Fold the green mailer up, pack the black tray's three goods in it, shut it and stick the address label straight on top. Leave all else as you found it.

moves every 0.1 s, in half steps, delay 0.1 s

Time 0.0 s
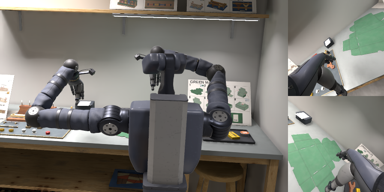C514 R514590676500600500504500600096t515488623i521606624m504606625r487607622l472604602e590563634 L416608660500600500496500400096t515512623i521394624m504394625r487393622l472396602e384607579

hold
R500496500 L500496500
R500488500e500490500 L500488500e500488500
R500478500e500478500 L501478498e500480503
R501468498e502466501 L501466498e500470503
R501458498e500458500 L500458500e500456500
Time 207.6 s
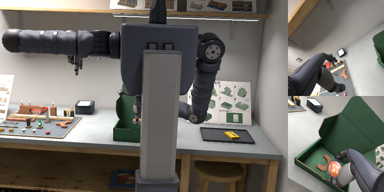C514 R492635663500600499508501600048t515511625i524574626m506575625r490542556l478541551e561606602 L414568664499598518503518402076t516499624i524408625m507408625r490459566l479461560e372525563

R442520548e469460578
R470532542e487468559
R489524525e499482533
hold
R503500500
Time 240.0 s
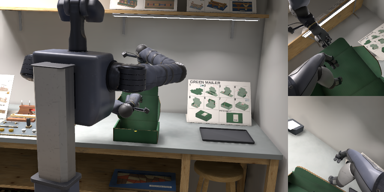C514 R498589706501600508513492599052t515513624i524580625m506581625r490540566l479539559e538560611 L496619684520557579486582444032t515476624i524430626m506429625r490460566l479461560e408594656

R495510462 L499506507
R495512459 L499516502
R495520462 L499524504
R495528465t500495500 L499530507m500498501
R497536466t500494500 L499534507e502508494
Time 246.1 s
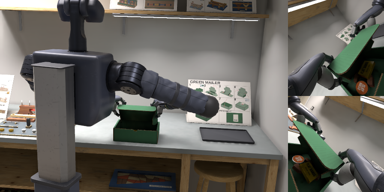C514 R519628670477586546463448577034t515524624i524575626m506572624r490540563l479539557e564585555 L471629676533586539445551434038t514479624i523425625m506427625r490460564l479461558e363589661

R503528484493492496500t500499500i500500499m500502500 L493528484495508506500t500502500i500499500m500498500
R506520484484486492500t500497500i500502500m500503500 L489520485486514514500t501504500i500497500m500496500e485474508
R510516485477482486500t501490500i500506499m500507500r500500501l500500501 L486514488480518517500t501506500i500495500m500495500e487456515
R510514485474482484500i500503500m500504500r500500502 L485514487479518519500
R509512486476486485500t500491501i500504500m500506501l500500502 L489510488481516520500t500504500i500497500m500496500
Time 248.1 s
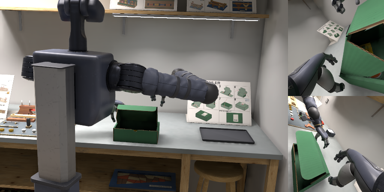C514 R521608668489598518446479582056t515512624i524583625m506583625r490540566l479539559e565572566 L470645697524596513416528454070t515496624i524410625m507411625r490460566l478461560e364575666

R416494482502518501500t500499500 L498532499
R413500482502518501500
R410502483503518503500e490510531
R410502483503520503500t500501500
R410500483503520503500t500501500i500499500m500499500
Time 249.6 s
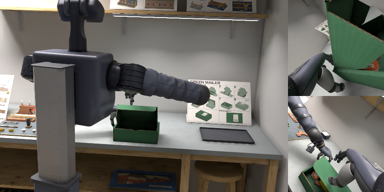C514 R483606660492597524473475593054t515512624i524581625m506582625r490540566l479539559e559578579 L470652697524596513416528454070t515496624i524410625m507411625r490460566l478461560e365581664

R498550506498504499500 L497500479
R498560496503502500500 L499500486
R498566490507500501500
R502560494513500503500 L501500498
R503550500519500505500t500501501 Lm500499501
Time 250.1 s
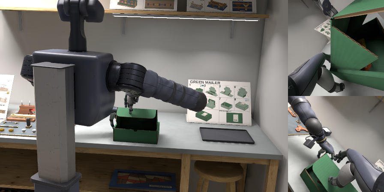C514 R482620661494597525475475593055t515511624i524581625m506582625r490540566l479539559e557586578 L469652693524596513416528454070t515496624i524410625m507411625r490460566l478461560e363583663

R502540507515500504500t500502501e496528473
R503532513e495514493 Li500501500
R503522521498500499500t499504500
R504518524491500498500t499505500
R502514517t498506500 Li500501501
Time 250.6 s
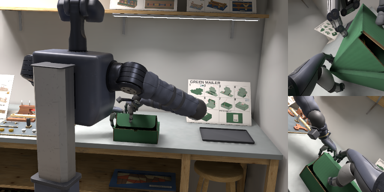C514 R483630663491594532476467591058t516509625i524581625m506582625r490540566l479539559e555593574 L469652693524596513416528453071t515496624i523410625m507410626r490460566l478461560e363583663

R499514507t498507499
R501516498504500501500t498508499 Li501502501
R501516496507500501500
R501516493507500501500t499508500 Li502503500
R499514492507500501500
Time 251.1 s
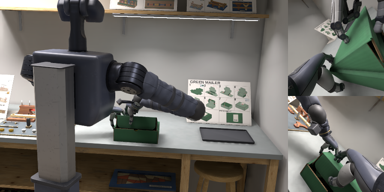C514 R483634664491595531476468591056t515511624i524582625m506582625r490540566l479539559e554594574 L469652693524596513416528453071t515496624i523409626m507410626r490460566l478461560e363583663

R499512489506500502500 Li502503500
R499512489504500501500i500498500 Li502503500
R498508493i500497500
Rt500505499i500498500
Rt501508499i500496500m500496499r500500499
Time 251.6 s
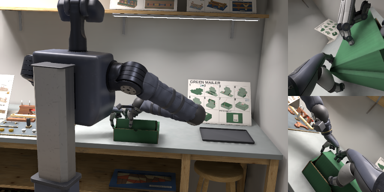C514 R483637662491593536476463590057t515512625i524584625m506583626r490540566l479539559e554597570 L469652693524596513416528453070t515496624i524411625m507410626r490460566l478461560e363583663

Rt501509499r500500498l500500498
Rr500500497 Li500501500
Rt500507500i500497500m500497500
R499504494493500499500t500502500i500499500m500499500r500500501l500500501
R501508490487498497500t500499500i500501500m500501500
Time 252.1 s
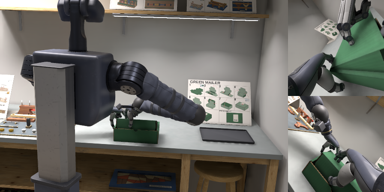C514 R483637662491593535476464590057t515512624i524584625m506583625r491540563l479539557e554597570 L469652693524596513416528453070t515496624i524411625m507410626r490460566l478461560e363583663

R500510487485498496500t500498500i500502500m500502500r500500502 Li501500500
R500510487485498496500i500501500m500501500
R500514487485498496500t500497500i500501500m500501500
R501518490487500497500t500494500i500504500m500503500 Li499499500
R501522490487500497500t500495500l500500501
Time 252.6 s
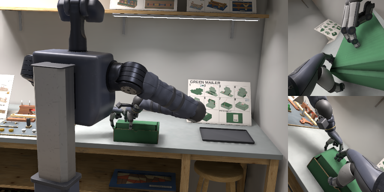C514 R483640659494597523474476594064t515509624i524587625m506588625r491540565l478540559e555595572 L469652693524596513416528454070t515496624i525412625m507410626r490460566l478461560e363583663

R499522492488500498500t500496500i500504500m501502500e500492513 L499498502
R499522492490500497500i500501500e498494512 L496492507
R499522492490500497500i500499500r500500501 L493482512499498502500t500498501
R498516496 L488460505497494503500i500502500m500503500e491458511
Rm500497501 L483438496498490506500t500496500i500504500m500504500e484450510
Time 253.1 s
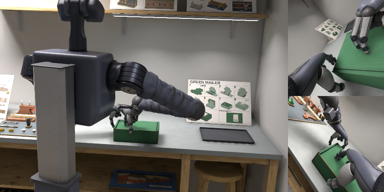C514 R483644656496599515474484595073t515504624i524590625m506593624r491540566l478539560e554594575 L468649694524596513416527453070t515495624i524411625m507410626r490460566l478461560e363581664

R500514497 L473430495498484506500t500500499i500501500m500501500
R500510497m501495501 L459434505502478504500t500495500i500502500m500502500r500500499l501500499
R501486498 L437454528508470499500t500497500i500503500m500503500r500499500l501500500
R506460502494496501500t500504500i500495500m501493501 L418474551514464493500t500495500i500502500m500502499
R521448515497488500500m500494500 L408486564517460488500t500489499i500506500m500506499r500500498l500500498e434520466
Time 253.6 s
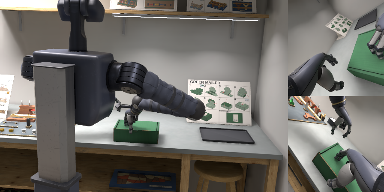C514 R483643656496599514473485595071t515504624i524590625m507590625r491540566l478540560e554593575 L456634697519596520427527437060t515490624i523415625m507414626r490460566l479461559e354573663

R540458523498480499500t500504500i500498500m499499500 L405488567520460488500t500496500m500505500r500501500l499500500e442516467
R561472533500470500500t500511499i500495500m499495499r499501498l501500498 L408488566520460491500t500497500i500505500m500505500l500500501e450514469
R573482540500464503500t499506500i500492500m500493500r499500500l501500500 L409488565520458491500t500498500i500505500m500504500r500500501l500500501e459514471
R578486544502464504500t499510500i500488500m500488500 L412490565519460490500t500498500i500505500m500505500e468516473
R576488543503466503500t500504500i500498500m500498500 L413492563519462490500t500497500i500502500m500502500e474512478
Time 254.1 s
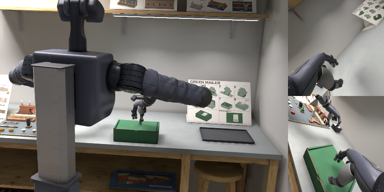C514 R497634664493599512451486586052t515514624i524580625m506581625r490540565l479540559e561579575 L431630716516589544458546422046t515483624i523422625m507421625r490460566l479461560e339577655

R572486542502466501500t500499500i500499500m500499500 L413490563519462490500t500497500i500504500m500504500e483512483
R572486542502464501500t500506500i500493500m500494500 L415490564519462490500t500496500m500502500e489510488
R573486543502462501500t500510500i500488500m500488500 L422496565518464491500i500505500m500504500e499512494
R575490542502460501500t500511500i500488500m500488500 L432504566516470493500t500499500i500501500m500501500e507512501
R552492531503472503500t500510500i500495500m500490500 L451516566514476496500t500491499i500505499m500505499r500500498l500500499e517520504
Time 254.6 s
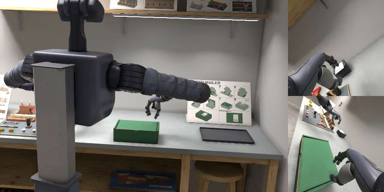C514 R517630675488599510426484566031t515523624i524569625m506570625r490540566l479539560e560575579 L409628734506579561490562422037t515479624i523428625m507426625r490460566l479461560e334580650

R521496512502488501500t500503500i500495500m500495500 L467526564510484498500t500501500i500501500m500500501r499500500l501500500e528524510
Rt500503500m500497500 L483536561507492498500t500494499i500504499m500504499r500500499l500500499
Ri500498500 L493542559507496498500t500503501i500499501m500500501r500500501l500500501
Rt500499500i500499500 L500548560506498499500
R502502501t500504499i500497499m500498499 L504548561504500501500
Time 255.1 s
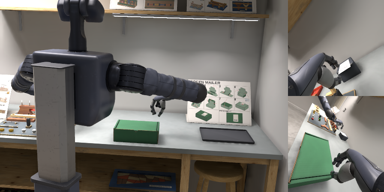C514 R522629678486598510421483559018t515530624i524563625m506563625r490540566l479539560e557577584 L402636751501573568500568427031t515475624i523430625m507429625r490460565l478461559e342587653

Rt500501500i500499500m500499500 L504534542i500499500
Rt500504499i500498499m500498499 L502516517
Rt501509498i499496499m500496499r500500497l500500498
Rt500500501i500501500m500501500r501500500l500499500
Rt500497501m500502501
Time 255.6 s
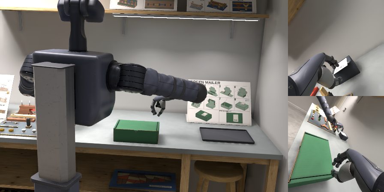C514 R522630678486599510421483559008t516536623i523559624m506559624r490540565l479539559e557577584 L402642759501572569500569428034t515477625i524429626m507429626r490460566l478461560e350591655

Rr500500501l500500501
hold
L502500501
hold
hold
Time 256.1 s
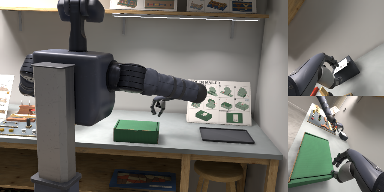C514 R522630678486599510421483559016t515531624i524562625m506562625r490540566l478539559e557577584 L402642759501573569499569427034t515477625i524429626m507429626r490460566l478461560e351591655

hold
L500502516
L500506531
L500506537e534500513
L502506535e535500514
L502504535503500500500e536504510
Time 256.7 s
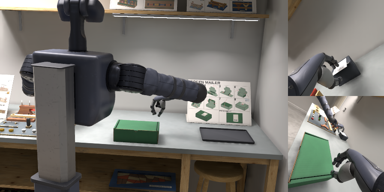C514 R522630678486599510421483559016t515531624i524562625m506562625r490540566l478539559e557577584 L402644764501573569499569427034t515477625i524429626m507429626r490460566l478461560e355592657

L500506531e538506511
L499502520
hold
L500500500
Lt500495500i500505500m500505500
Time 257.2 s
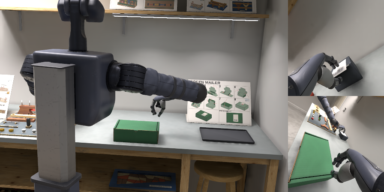C514 R522630678486599510421483559016t515531624i524562625m506562625r490540566l478539559e557577584 L402644771501572570499570428034t515477625i524429626m507429626r490460566l478461560e362592659

Lt500494500i500506500m500506500
Lt500494500i500506500m500506500
Lt500495500i500506500m500506500
Lt500495500i500506500m500506500
Lt500496500i500506500m500506500
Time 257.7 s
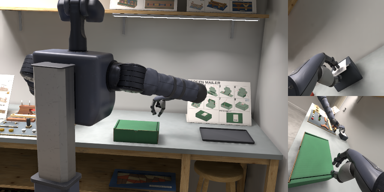C514 R522630678486599510421483559016t515531624i524562625m506562625r490540566l478539559e557577584 L402645771501572570500570428019t515470625i524437626m507437626r490460566l478461560e362592659

Lt500495500i500506500m500506500
Lt500495500i500506500m500506500
Lt500495500i500507500m500506500
Lt500494499i500502499m500501499
Lt500495498i499504498m499504497l501500499
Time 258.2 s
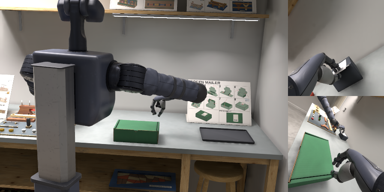C514 R522630678486598510421483559016t515531624i524562625m506562625r490540566l478539559e557577584 L402644771501572570500570428007t515466625i524444627m507443627r490460566l478461560e362592659

Lt500492497i499505498m499506497r500499498l501500498
Li499506498r500500497l501500497
L500504500r500500497
Lt501496499r500500497l500500498
L500506500497500500500t501495499l500499498
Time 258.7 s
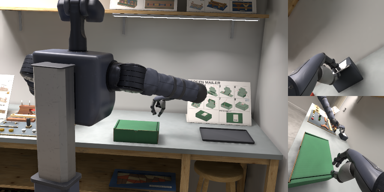C514 R522630678486598510421483559016t515531624i524562625m506562625r490540566l478539559e557577584 L402644771501571570500570429002t515462624i524445626m506444626r490460563l479461557e362592659

Lt501494498i498506498m500506497r500499498
Lt501492498r500499498l500499498
Lt501492497i498507497m500507496r500499498l500499498
L501504498t501491497i499508497m499508496r500499497l500499498
L500494497t501491497l500499498
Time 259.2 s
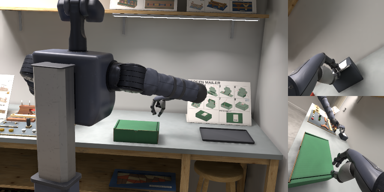C514 R522630678486598510421483559016t515531624i524562625m506562625r490540566l478539559e557577584 L402644771501572570500570428001t515460623i523445626m507444626r490459560l479459554e362592659

L499480494i498509496r499499498l500499498
L501470490r499499498
L502460486497500500500t501491497i498508497l500500499
L499454486496500499500i499505498l500500499
L499452486494500501500r500499499
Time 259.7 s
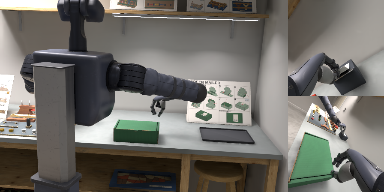C514 R522630678486598510421483559016t515531624i524562625m506562625r490540566l478539559e557577584 L403637769501573568500568427000t515459623i523449624m506448624r490458557l478458552e357589659

L498454483492500501500
L501452477492500501500m500504499
L500446469493500499500e461462496
L501446459493500499500e458460494
L503446450494500501500
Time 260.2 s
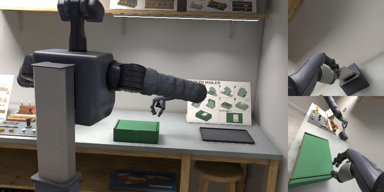C514 R522630678486599510421483559016t515531624i524562625m506562625r490540566l478539559e557577584 L402623762501577564500564423000t515460623i523449624m506448625r490457556l478458551e348581658

L512452442494500501500
L527462439498502499500
L545478436503502500500
L563494430506502499500e510508503
R500500500t500501500i500501500 L575502429507502501500e524516509
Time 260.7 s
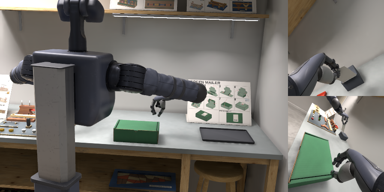C514 R522630678486599510421483559016t515531624i524562625m506562625r490540566l478539559e557577584 L410614746501578563499563422000t515460623i523449624m506448625r490457556l478458551e340576656

R496502502t500505499i500499500m500498499 L580506429508502499500e534522513
R492502504t500503500i500498500m500497500 L580508429508502499500
R488500505t500504499i500499500m500498500 L580506429508502499500
R486502504t501509498i499496499m500496499r500501498l501500498 L579506428508502499500
R488502505t499500500i500501500m500499500r500501500l501500500 L579506428508504499500e558530512
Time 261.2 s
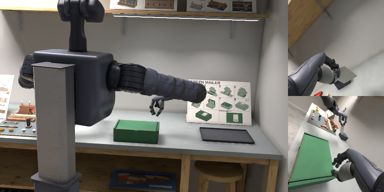C514 R520630679486598510421483559010t515535624i524561625m506560625r490540566l478539559e557577585 L431615727503573569498569427000t515460623i523449624m506448625r490457556l478458551e349583659

R489502504500498500500t500504499i500498500m500497499r500500499l500500499 L580508429510504501500e563528511
R489502504t499497502m500499501r500500501l500500501 L579506430510502501500e570532506
R489502504t500500501i500497501m500498501r500500501 L579508428508502499500e576534503
R489502504i500497501 L579506428508502499500e578532500
R489500504t500504499i500498500m500498499 L580506429508502499500e582532495
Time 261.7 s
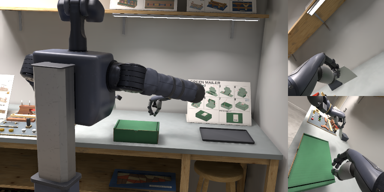C514 R517631680486599510420483558005t515538624i524558626m506557625r490540566l479539559e555577587 L452617708505566575497575434000t515460623i523449624m506448625r490457556l478458551e367591661

R489500504t500503500i500496500m500497500 L580506429508502499500e583530491
R489502504t500504500i500494500m500495500 L579508428508504499500e584528487
L577506429510504501500e586526481
Rt500504499i499496499m500498499 L577506429510502501500t500490497e584536468
R500500500t501512496i498493497m500494497r500500498l500500498 L579506428508502499500e579554449
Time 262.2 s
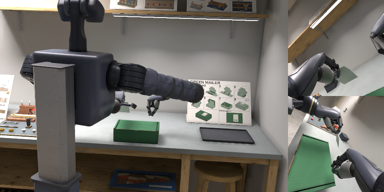C514 R515631681486599510420483558000t515541624i524552626m506552626r490540566l479539559e555578588 L474618689507560580495580440000t515460623i523449624m506448625r490457556l478458551e389599658

Rt502520492i497490495m499491495r500500497 L579506428508504499500e572564432
Rt501512496i499494498m499494498r500500497l501500497 L580506429508504499500e568564421
Rt501502500i500498500m500499500r500500497l501501497 L574506434508502499500i498506498m500505497e566546425
Rt501502499i500498499r500500497 L545504459506502499500e542522457
Rt500502499i500498499m500499499r500500497l500500498 L514500486
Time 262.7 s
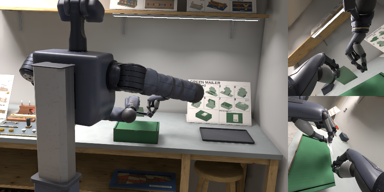C514 R515631681486598510420483558000t515543624i524551626m506551625r490540562l479540556e555578588 L494619670509554584494584447000t515459623i523448625m506448625r490457556l478458551e409614640

Ri500498499r500501498l500500499
Rt500504499i499497499m500498499r500501499
Ri499497499r500501500
hold
L501500498
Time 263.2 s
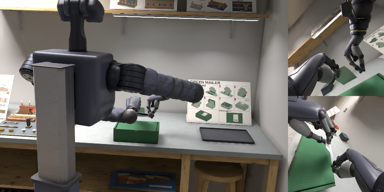C514 R515631681486599510420483558000t515543624i524551625m506551625r490541560l479540554e555578588 L494620670509553584494585447000t515459624i523448625m507448624r490457556l478458551e411614639

R500500497
L498500499
hold
hold
hold
L501520498500498500500
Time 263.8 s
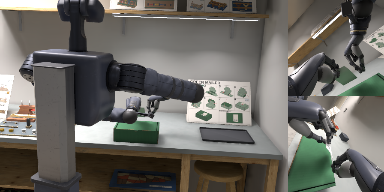C514 R515631681486598510420483558000t515543624i524551625m507551625r490541560l479540554e555578588 L495620670509553584494585447000t515459624i523448625m507448624r490457556l478458551e411614639

R497500500 L501538496500496500500
R486502498 L500542487
R470508498 L498538477
R453514497498500496500 L498534475
R439518498 L496532476e497524466
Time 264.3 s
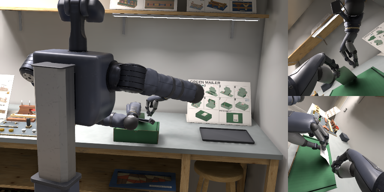C514 R512632681486598510420483558000t515543624i524551625m507551625r490541560l479540554e554578588 L495628667508553584495585447000t515459624i523448625m507448624r490457556l478458551e411617634

R434522497498498496500 L497532479e497524466
R440530497 L497532482
R457532498 L499530486
R476534498 L499528489t500489496m499504499
R490528499 L499518492
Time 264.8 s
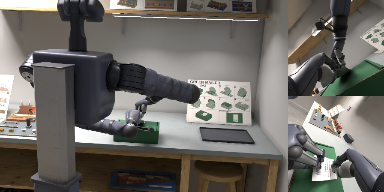C514 R497639680489599508419486558000t515543624i524551625m507551625r490541560l479540554e551580592 L494636662508553584495585447000t515459624i523448625m507448624r490457556l478458551e411622628

R497524500
R500524500t500507498i499496499m499497499r500500501l500500501
R500530500t501514494i498492497m499493497r499500500l501500500 L500500500500500500500
R500530500498500499500t502520491i497489495m499490495r499501498l500501499
Rt501517492m499491495l500501498
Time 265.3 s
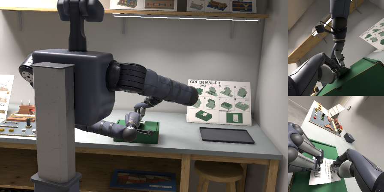C514 R496642680488599509420485558000t516544624i524551626m506551625r490541561l479540555e550583592 L494639661508553584495585447000t515459624i523448625m506448625r490457556l478458551e411623626

R497530500t501517492r500501497l500500498
Rl500501498
Rt502517493m500492496r500501498l500501498 Lt500492497i499505498
Lt500497499i500502499m500501499
R501528498r500501499 Lt500501500i500499500m500499500
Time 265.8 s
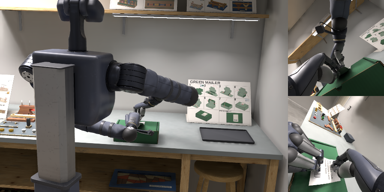C514 R495642680488599509420485558000t515547622i524550625m505549624r490542557l478542552e550583592 L494639661508553585495585447000t515459624i523448625m506448625r490457556l478458551e411623626

Lt500502500i500498500m500498500
Lt500503500i500496500m500496500
Lt500504500i500495500m500495500
Lt500510500i500491500m500490500r500502503l501502502
Lt501510500i501492501r500501503l500501503
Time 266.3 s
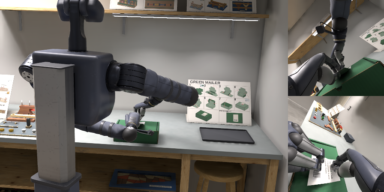C514 R496642680488599509420485558000t516547623i525550625m506549624r490543556l478542551e550583592 L494639661508553585495585447005t514464624i523444625m506444625r490457556l478458551e411623626

Lt501509500r500502506l501502506
L502500501t501506500r500500504l500500504
L501500498t501505500i500498500m500498500r500501503l500500502
L500496487i500498500r500500502l500500502e499508486
L501494474t500504500i500497500m500498500r500500502e496516473
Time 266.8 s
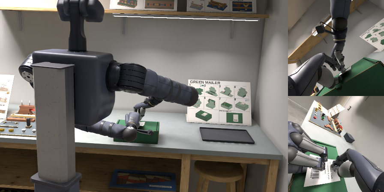C514 R496642680488599509420485558000t516547623i525550625m506549624r490543556l478542551e550583592 L494638661508553585495585447024t515475624i524436626m506435625r490459562l478460557e411623626

L500492463r500500502
L499488457r500500502l501500501
L499492476t500498500
Lt500495500r500501501l501500501
Lr500501501l500501501
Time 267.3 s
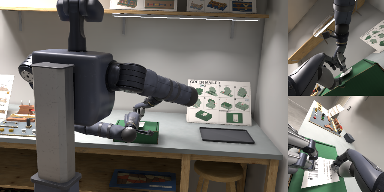C514 R495642680488599510420485558000t516548623i525551625m506548624r490543556l478542551e549583592 L493636653508553585495585447030t515478624i524433626m506433625r490459565l479460559e410625622

hold
hold
hold
L502504507
L502504510
L501504508
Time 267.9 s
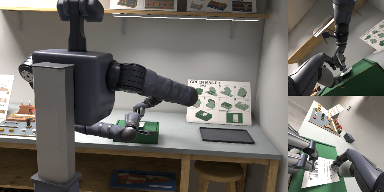C514 R495642680488599510420485558000t516548623i525551625m506548624r490543556l478542551e550583592 L493637654508553584495585447025t515473624i524433626m506433625r490460566l478461560e410625622

hold
hold
hold
R503512497 L492494504
R501498493 L476486504497502500500t500501500i500498500m500498500
R499492476 L458482509490506502500e445514509
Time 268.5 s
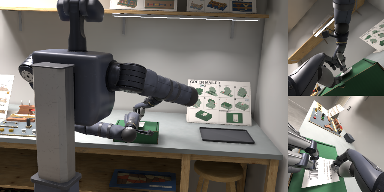C514 R495642680488599509420485558000t516548623i525551625m506549624r490543556l478542551e550583592 L492636654508553584495585447025t515473624i524433626m506433625r490460566l478461560e410626622

R496486458 L443478515485510503500t500503500i500497500m500497500e423516511
R493490452 L432476519482512503500
R494502461e518492476 L428476521481512505500t500504500i500497500m500497500
R495514481e507498488 L427478525481512505500
R500518497e500504497 L430478528481514505500t500503500i500497500m500497500
